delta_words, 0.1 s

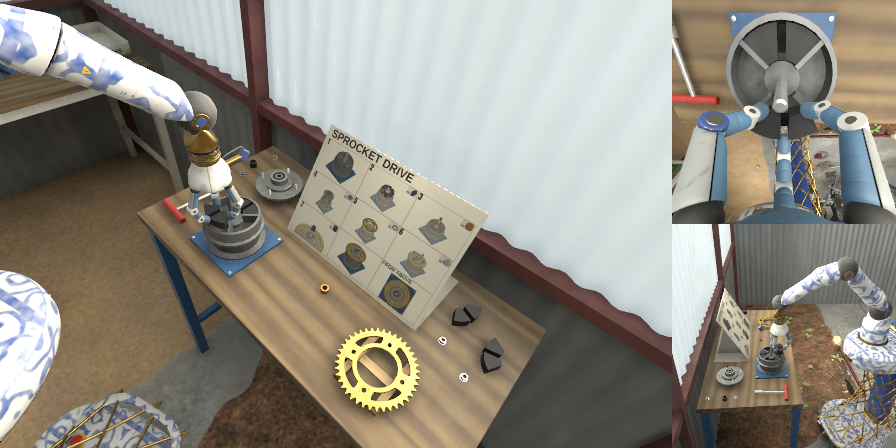R -227 623 624, 0 100 1, 29 1 -96, 42, tips 0 -28 146, 25 15 146, -25 15 146. Base. Camera 756, 5 72 69, 100 -7 0

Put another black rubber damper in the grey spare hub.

R down 4 away 4 tipaway 0 close 15t500505499i494496498m507496498
